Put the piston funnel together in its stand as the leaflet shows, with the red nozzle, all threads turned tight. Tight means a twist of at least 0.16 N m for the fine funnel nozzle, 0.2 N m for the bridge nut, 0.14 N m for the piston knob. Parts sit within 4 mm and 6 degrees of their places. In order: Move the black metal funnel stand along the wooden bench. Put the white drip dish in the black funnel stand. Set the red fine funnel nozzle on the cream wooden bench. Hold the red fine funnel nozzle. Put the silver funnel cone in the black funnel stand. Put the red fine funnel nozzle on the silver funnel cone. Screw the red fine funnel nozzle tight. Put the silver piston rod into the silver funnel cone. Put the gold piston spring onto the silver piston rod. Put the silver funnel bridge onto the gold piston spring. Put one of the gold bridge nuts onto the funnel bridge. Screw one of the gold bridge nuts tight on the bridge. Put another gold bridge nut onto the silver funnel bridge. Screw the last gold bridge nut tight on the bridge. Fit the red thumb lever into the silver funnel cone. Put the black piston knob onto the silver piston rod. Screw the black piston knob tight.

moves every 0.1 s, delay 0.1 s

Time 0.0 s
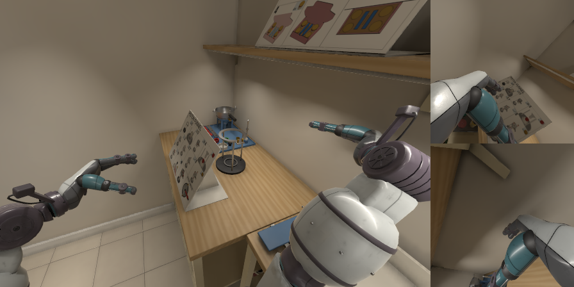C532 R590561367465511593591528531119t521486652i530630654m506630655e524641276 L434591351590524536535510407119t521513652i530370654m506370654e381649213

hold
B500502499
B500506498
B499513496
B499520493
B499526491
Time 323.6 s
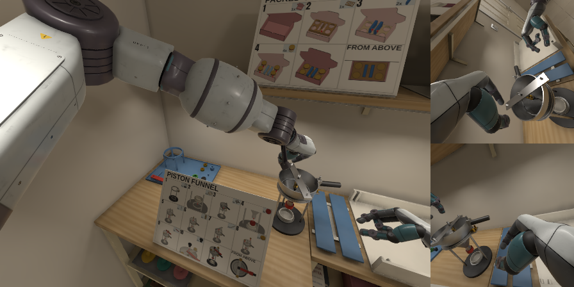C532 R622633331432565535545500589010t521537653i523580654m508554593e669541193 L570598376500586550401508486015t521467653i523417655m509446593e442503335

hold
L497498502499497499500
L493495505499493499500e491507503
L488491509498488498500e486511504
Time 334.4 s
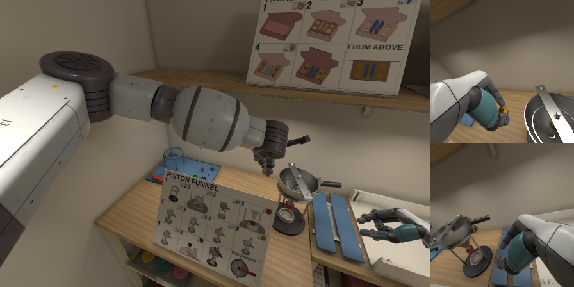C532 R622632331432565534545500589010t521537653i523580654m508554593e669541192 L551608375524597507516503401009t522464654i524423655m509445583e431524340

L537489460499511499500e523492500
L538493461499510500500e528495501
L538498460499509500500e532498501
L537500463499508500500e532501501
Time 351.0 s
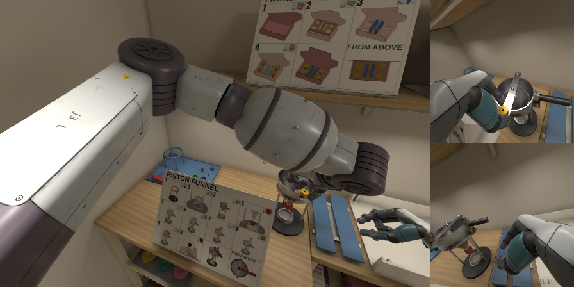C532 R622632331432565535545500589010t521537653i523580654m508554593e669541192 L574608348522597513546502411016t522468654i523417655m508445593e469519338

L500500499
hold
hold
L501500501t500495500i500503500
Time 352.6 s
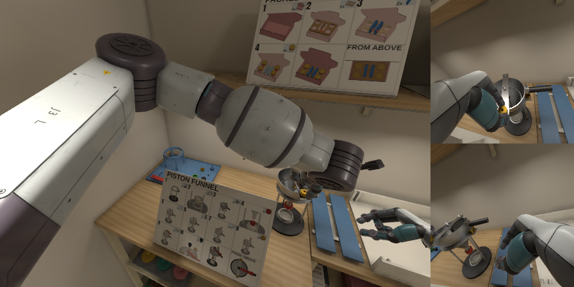C532 R622632331432565535545500589010t521537653i523580654m508554593e669541193 L575608349524597505510503401009t522464653i524423655m508446589e458517339

L500500502500529499500m500500496e466502502
L500500502499529499500
L500500502499529499500m500500496e471503501
L500500502499529498500
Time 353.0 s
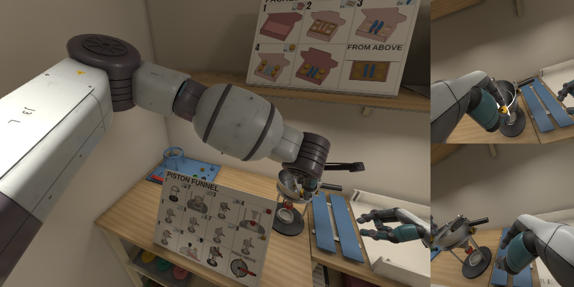C532 R622633331432565535545500589010t521537653i523580654m508554593e669541192 L575608349523597495470502405009t522464653i524424655m508446584e446517340

L501500502499529498500e480500499
L501500502499529499500
L501500502500528499500
L501500502499526499500
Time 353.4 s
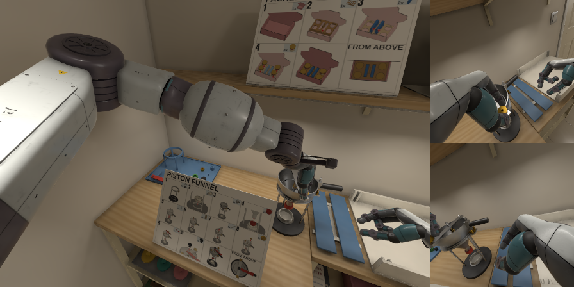C532 R622632331432565535545500589010t521537653i523580654m508554593e669541192 L575608348519597485435501424009t522464653i524423655m508446581e438517339

L501500502499525499500e496505501
L502500502499524499500e493524506
L502500502500524499500e489548510
L501501502499525499500
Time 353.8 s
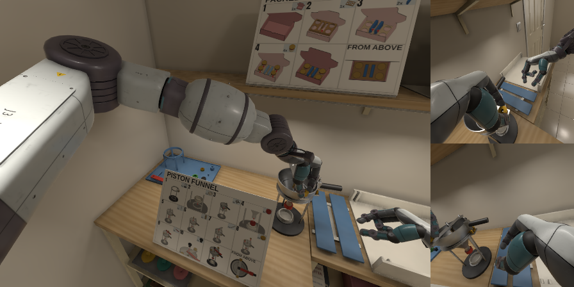C532 R622632331432565535545500589010t521537653i523580654m508554593e669541192 L575608349513597479412501452009t522464653i524424655m508446581e436520340

L501499502499527499500
L502500501499529499500
L503500500499529499500e516542504
L502500500499529500500
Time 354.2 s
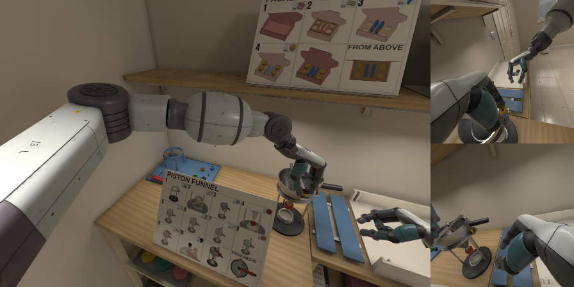C532 R622632331432565535545500589010t521537653i523580654m508554593e669541192 L576608348505597476401502487009t522464653i524423655m508446581e436541343

L502500499499529500500
L502501499499529500500e532521501
L502500499499529500500
L502500498500528500500
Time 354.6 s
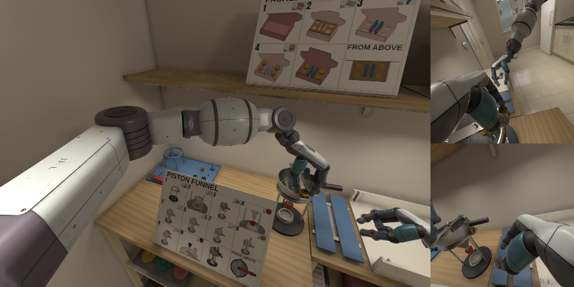C532 R622633331432565534545500589010t521537653i523580654m508554593e669541192 L576608348495597476404502527009t522464653i524423655m508446581e445553344

L502500498500525500500
L502500499500519501500e528502498
L501500499499510501500
hold
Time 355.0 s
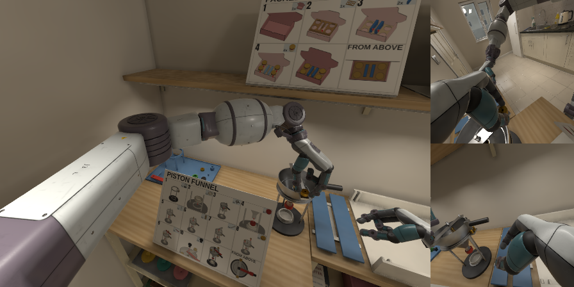C532 R622632331432565535545500589010t521537653i523580654m508554593e669541192 L576608348488597479418502558009t522464653i524423655m508446581e457557343

hold
Lt499496499m500499499
Lt500498500i500502500m500499500
Lt501500500i500499500m500501500
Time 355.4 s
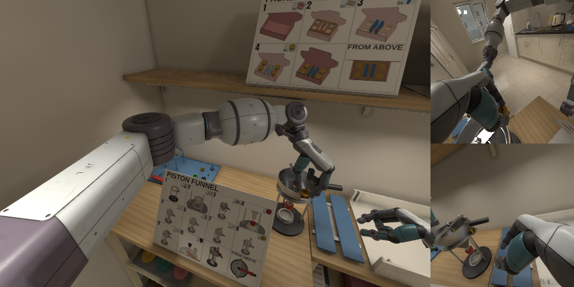C532 R622632331432565535545500589010t521537653i523580654m508554593e669541192 L576608348487597479420502560009t521464653i524423655m508446581e459556343

Lt500501500m500501501
Lt500501500
Lt500501500i500499500
Lt500503500i499497500
Lt500504500i499496500
Li499496500m500500502
Lt500501500i500497500m500502504
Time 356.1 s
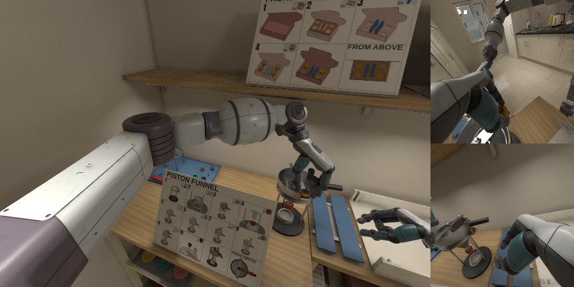C532 R622632331432565535545500589010t521537653i523580654m508554593e669541192 L576608348486597479420502560015t521468653i523419655m509446582e459556343

Lt500499500m500502505
Li500499500m500499507
hold
L500500501500490500500m500498505
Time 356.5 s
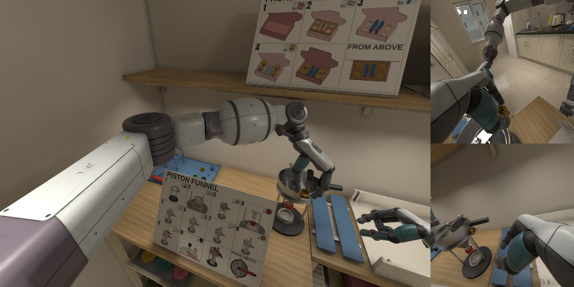C532 R622632331432565535545500589010t521537653i523580654m508554593e669541192 L576608348486597479420502560016t521468653i523416655m509448587e459556343

L500500502500478500500e471493502
L497500503500466500500m500500502
L496499502500459500500
L496499501500458500500m500500501e454469499
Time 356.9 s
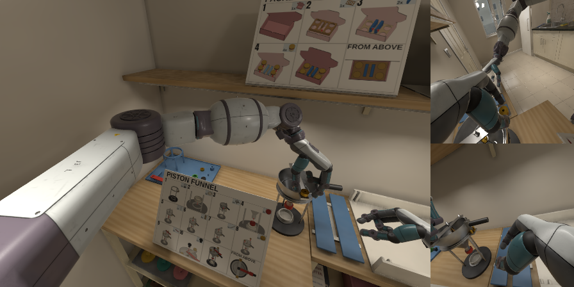C532 R622632331432565535545500589010t521537653i523580654m508554593e668541192 L576608348492597476407501537017t521468653i523416655m509446592e449554344

L497499500500461499500e464458497
L498499500501465499500
L499500499501469499500
L499500499501473500500
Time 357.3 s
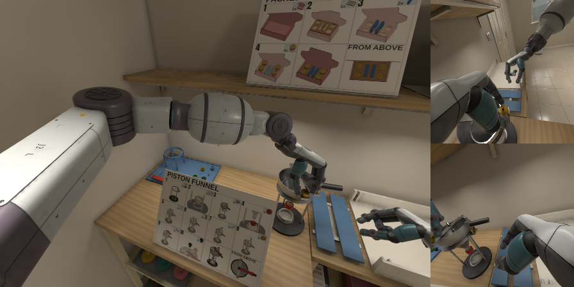C532 R622632331432565535545500589010t521537653i523580654m508554593e669541192 L576608349505597475402501483017t521468653i523416655m509446593e436539343

L498500500500475500500
L497500500500476500500e500473495
L498500499500475500500e496499500
L498501499501474500500e494522504
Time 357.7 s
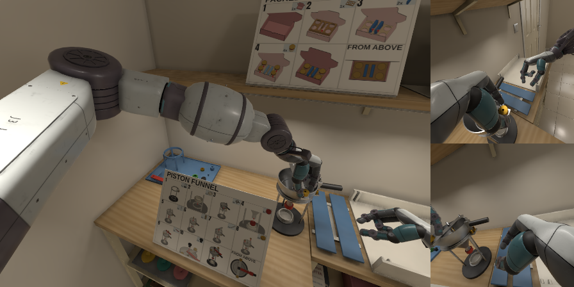C532 R622632331432565535545500589010t521537653i523580654m508554593e669541192 L575608349514597479414501449017t521468653i523416655m509446593e435522340

L499499500501473500500e495534506
L499499500501466501500e503542507
L499502498500459501500
L500499497501455501500
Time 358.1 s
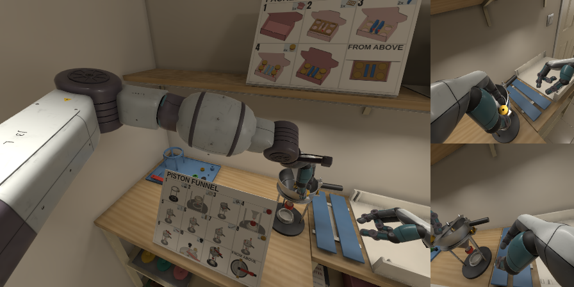C532 R622632330432565534545500589010t521537653i523580654m508554593e669541192 L575608349521597485441501419017t521468653i523416655m509446593e434534342

L500499497502454502500e545499501
L501501497501454502500e554498500
L501501497501455502500
L500502497500459503500e555495496
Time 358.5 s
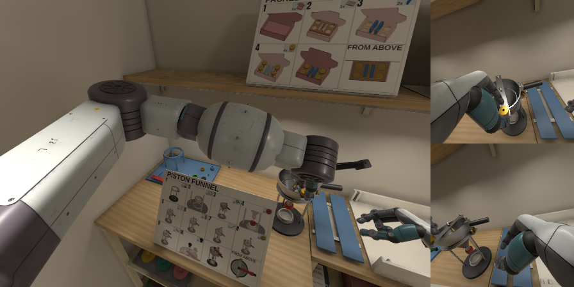C532 R622632331432565535545500589010t521537653i523580654m508554593e669541193 L575608349527596501501501400017t521468653i523416655m509446593e448537344

L500500497501466503500
L500499499501480503500e530493495
hold
hold
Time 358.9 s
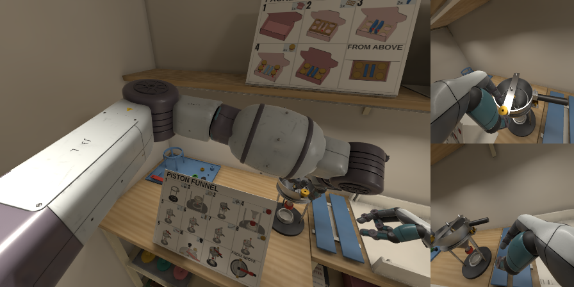C532 R621633331432565534545500589010t521537653i523580654m508554593e669541192 L574608348523596513546501411017t521468653i523416655m509446593e465537342

hold
hold
hold
Lt500496500i500505500
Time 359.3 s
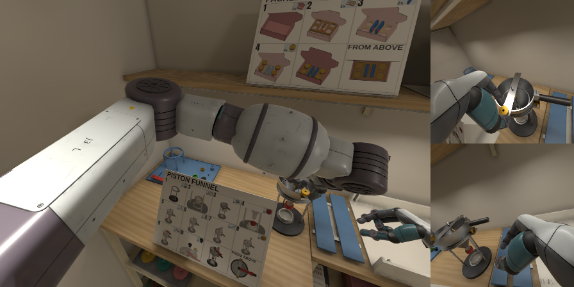C532 R622632331432565535545500589010t521537653i523580654m508554593e669541192 L574608348522597513546502411017t521468653i523416655m509446593e466536341

L501500500t500495500i500506500
Lt500499500i501506500
Lt500501500i501506500
Li501506500
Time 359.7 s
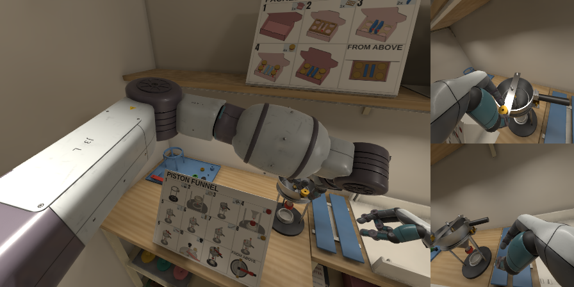C532 R622632331432565535545500589010t521537653i523580654m508554593e669541192 L575608348521597513546502411012t521466654i523421655m509446593e466536342

Li500504500
Lt501494499i500503499m500500499
Lt501491498i501505498m500500496
hold
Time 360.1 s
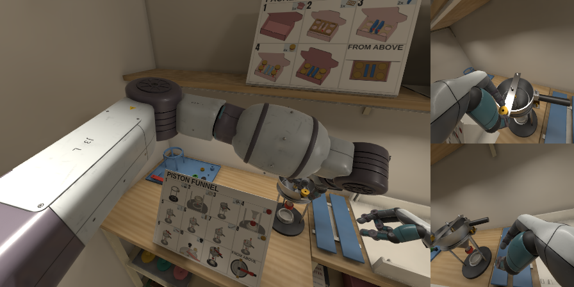C532 R622632331432565535545500589010t521537653i523580654m508554593e669541192 L575608348521597513546502411011t521467653i524425655m509446592e466536341

Lt501492498i501507498m500500496
Lt501493499i501506498m500500496
Lt500495500i500505499m500500496
L500500500500504500500t501495500m500500497
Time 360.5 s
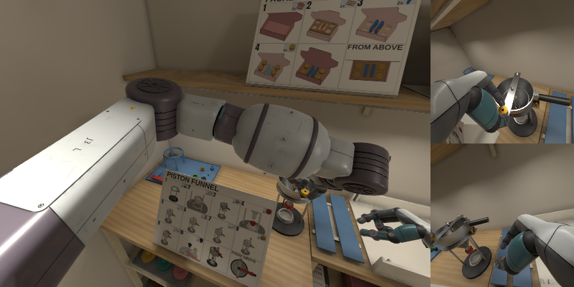C532 R622632331432565535545500589010t521537653i523580654m508554593e669541192 L575608348521597513546502411010t521465653i524424655m509446587e466536341

L500500501500513500500t501495499
L500500501500522499500
L499500502500529499500e463495503
L499500502499533499500
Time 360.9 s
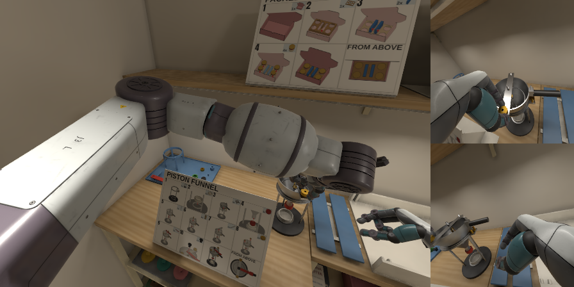C532 R622632331432565535545500589010t521537653i523580654m508554593e669541192 L575608348523597509526502404010t522465653i524424655m509446585e461535342

L499500502499534499500t499495499e458497502
L500500502499534499500t499494499i501506498
L500499502500534498500m500500499e461502500
L500499502500534498500t499493499i501507498m500499498
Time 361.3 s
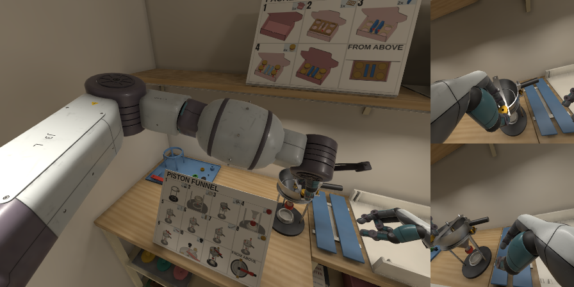C532 R622632330432565535545500589010t521537653i523580654m508554593e669541192 L575608348524597497479502402009t522465653i524424655m509446585e446534343

L500499502499534498500m500499497
L501500502499534499500e476500498
L501500502499534499500m500500498
L501499501499532498500e488496498
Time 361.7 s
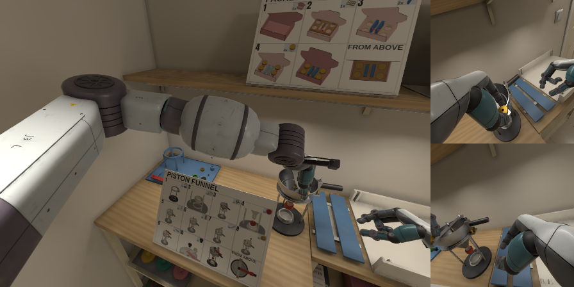C532 R622632331432565535545500589010t521537653i523580654m508554593e669541192 L575608349519597486437501423010t522464654i524424655m509445582e435534343

L501500501499530498500e495495499
L501499502499529498500
L502499501499528499500e500527503
L502499501499528499500e501552504
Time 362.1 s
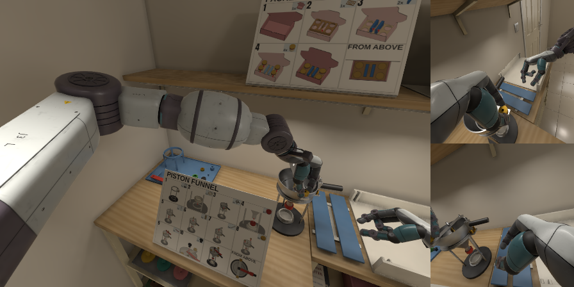C532 R622632331432565535545500589010t521537653i523580654m508554593e669541192 L575608349512597479410501456009t521464654i524424655m509445581e432533342

L502500501499530499500e508557504
L502501501499532499500
L503499500499533499500
L503499499500534500500
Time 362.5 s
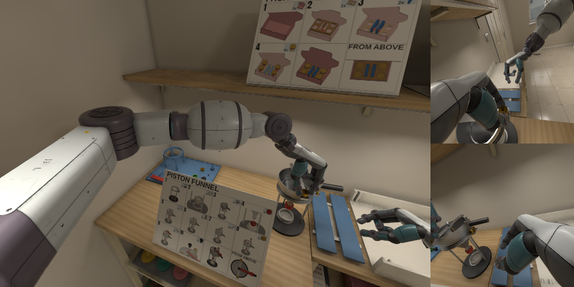C532 R622632330432565534545500589010t521537653i523580654m508554593e669541192 L576608348503597475400502497010t522464654i524424655m509445581e436552343

L503500498500534500500e538518499
L503500498499534500500
L502499499499531500500
L502500499499527501500e538502498
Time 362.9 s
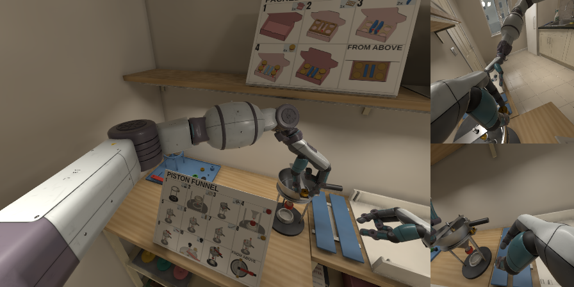C532 R622632331432565535545500589010t521537653i523580654m508554593e669541192 L576608348492597477409503542010t522464654i524424655m509445581e449561344

L501499499500518501500
hold
L500500500500502501500t499494498
Lt498496499i501505499m500500501
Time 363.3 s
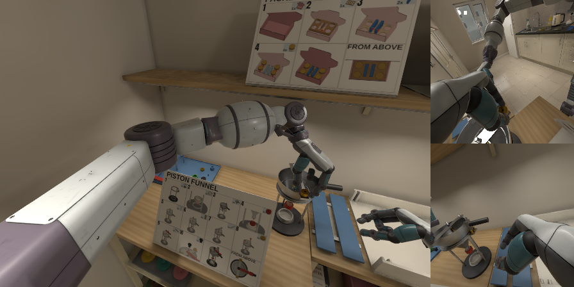C532 R621632331432565535545500589010t521537653i523580654m508554593e669541192 L576608348487597479420502560010t522464654i524424655m509445581e459562343

Lm500500502
Lt500498500i501502500m500500501
Lt501500500i500500499m500500499
Lt501500500i500499500
